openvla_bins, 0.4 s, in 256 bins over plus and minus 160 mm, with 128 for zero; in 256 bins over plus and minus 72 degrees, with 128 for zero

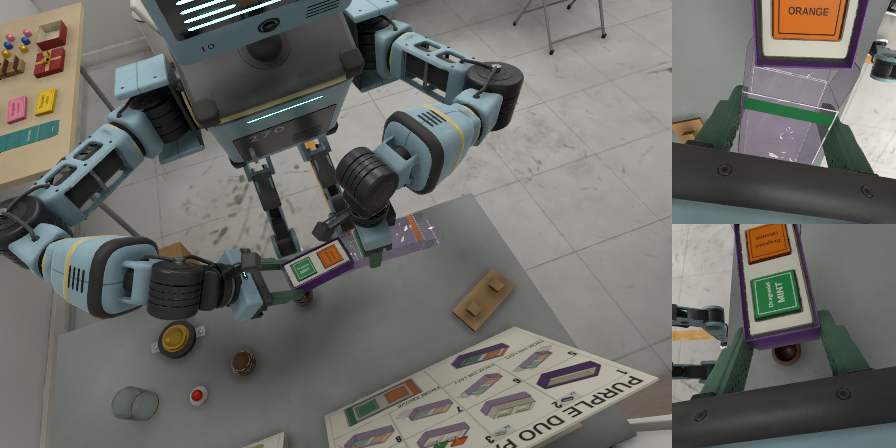R -87 102 676, 68 4 73, 47 74 -48, 57. L 63 43 708, 9 52 85, -28 -80 53, 62. Camera 785, -9 -52 -85

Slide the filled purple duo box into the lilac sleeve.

127 116 135 129 135 139 111 128 128 128 128 128 128 126
